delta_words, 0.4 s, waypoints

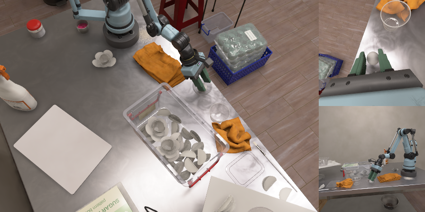R 190 872 522, 49 82 -29, -51 0 -86, 35. Camera 922, 2 90 44, 100 -2 0

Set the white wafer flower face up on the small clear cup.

R left 1 up 7 away 1 open 8
